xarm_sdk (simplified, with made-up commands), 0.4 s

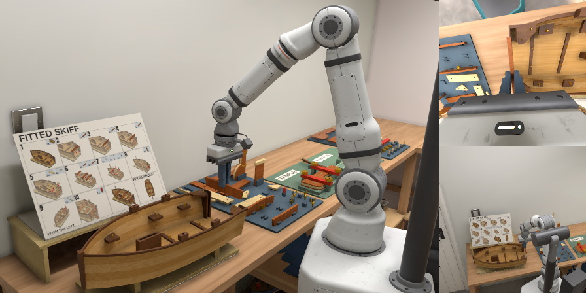R 449 -45 198, 0 0 -100, 37 93 0, 6. Camera 46 1097 698, 33 -89 -30, -93 -36 4
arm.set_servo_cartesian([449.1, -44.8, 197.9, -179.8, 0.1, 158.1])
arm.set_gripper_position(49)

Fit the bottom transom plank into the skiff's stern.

arm.set_servo_cartesian([447.3, -38.8, 186.2, -179.9, 0.4, 155.8])
arm.set_gripper_position(1)
